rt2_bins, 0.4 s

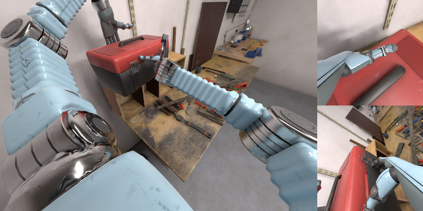R 429 464 478, -20 98 2, 90 19 -39, 108, tips 13 19 124, 28 181 113, 4 193 117, -14 184 111, -40 174 81. L 400 598 519, 33 -69 -64, -15 -71 69, 103, tips 110 -75 71, 20 -191 105, -2 -197 113, -23 -189 107, -51 -180 67. Camera 75 61 684, 51 49 -71, 70 -72 0

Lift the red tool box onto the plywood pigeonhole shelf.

0 128 140 104 129 128 130 0 128 128 128 128 128 128 128 128 128 128 128 128 128 128 128 127 141 104 128 128 130 46 128 128 128 136 128 128 139 128 128 138 127 128 140 130 134
